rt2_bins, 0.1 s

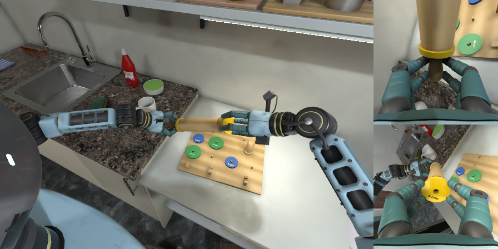R 491 -176 286, 25 80 -55, 50 -59 -63, 41, tips 19 -28 130, 19 30 131, -19 29 131, -19 -28 131. L 557 52 135, 60 -49 -63, -78 -19 -59, 17, tips 18 16 131, 19 -16 131, -19 -20 131, -19 19 131. Base. Camera 92 -195 705, 63 26 -74, 35 -94 -3

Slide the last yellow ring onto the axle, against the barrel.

0 129 130 127 128 128 128 195 127 128 129 129 129 129 129 129 129 129 129 128 128 128 128 128 128 128 251 128 128 128 128 128 128 128 128 128 128 128 128 128 128 128
